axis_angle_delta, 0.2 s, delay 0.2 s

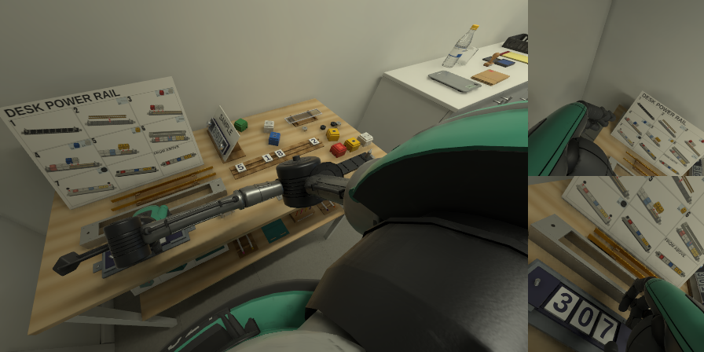R 403 68 34, 1 0 -100, 99 -13 1, 26, tips 16 19 107, 17 75 107, 6 44 73, -10 40 65, -21 39 59. L 382 328 486, 34 -75 -57, -79 -55 25, 96, tips 15 12 123, 21 -106 124, 4 -106 125, -13 -107 122, -28 -104 102. Base. Head -34 49. Camera 82 -44 539, 51 -37 -78, -57 -82 2

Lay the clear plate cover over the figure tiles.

right position: 1.0 -1.9 4.6; gripper: 3.2; thumb: -0.1 -0.4 0.1; index: -0.1 0.4 0.1; middle: 0.0 0.0 0.0; ring: 0.0 0.1 0.1; little: 0.0 0.0 0.0
